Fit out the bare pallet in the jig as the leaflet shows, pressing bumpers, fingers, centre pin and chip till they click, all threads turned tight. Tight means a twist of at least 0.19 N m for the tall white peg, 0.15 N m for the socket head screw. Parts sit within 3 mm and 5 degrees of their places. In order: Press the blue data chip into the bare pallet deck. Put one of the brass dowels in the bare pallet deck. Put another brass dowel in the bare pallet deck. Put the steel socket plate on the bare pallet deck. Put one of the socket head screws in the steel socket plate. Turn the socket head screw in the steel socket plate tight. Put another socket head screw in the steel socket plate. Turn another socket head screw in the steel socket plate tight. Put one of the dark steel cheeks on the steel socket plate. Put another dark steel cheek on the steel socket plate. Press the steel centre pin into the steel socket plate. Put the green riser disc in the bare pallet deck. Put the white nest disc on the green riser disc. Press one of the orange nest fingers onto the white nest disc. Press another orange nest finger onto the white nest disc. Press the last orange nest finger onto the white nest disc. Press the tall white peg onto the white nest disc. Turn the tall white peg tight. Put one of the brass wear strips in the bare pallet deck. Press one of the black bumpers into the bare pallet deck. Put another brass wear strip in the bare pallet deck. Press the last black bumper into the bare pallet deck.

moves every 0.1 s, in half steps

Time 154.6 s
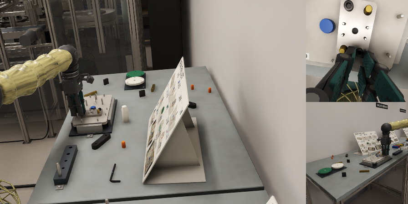C525 R410649568500600501491501400017e383579451

R500500493498438499500e496512495
R501498488500412500500
R505500486499404502500
R506498487498404499500
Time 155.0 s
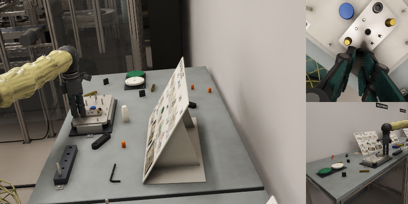C525 R411649565500600500554500416017e381581449

R509498491498404499500
R510500490500402500500
R513500492500402500500
R515500496498404499500e502504501
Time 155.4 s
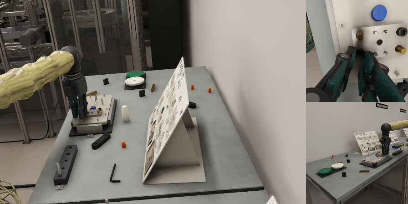C525 R413649563500600501596501474017e380581447

R516498499498408499500e503506502
R510498500500440500500
R503500500500476500500
hold
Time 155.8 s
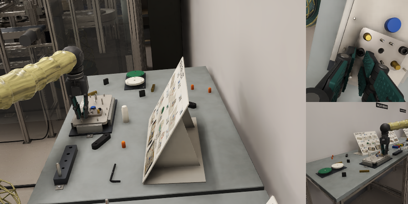C525 R415649563499600500599501510017e380582448

hold
R499498502501502498483
hold
R497498500500500500500
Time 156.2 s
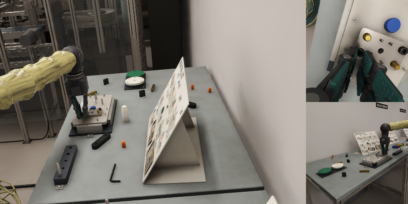C525 R415649563500600501600500509011e380582448

hold
R497498500500504500500
R492498501500538500500
R486498502500576500500
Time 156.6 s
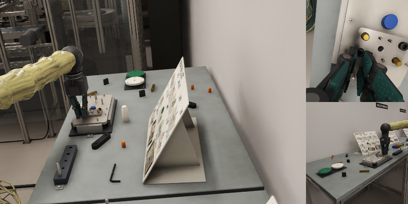C525 R414649563500600500600500491012e380582448

R485498504500594500500
R485500507500598503500
R486500510500598503500
R488500514502598501500e507504507
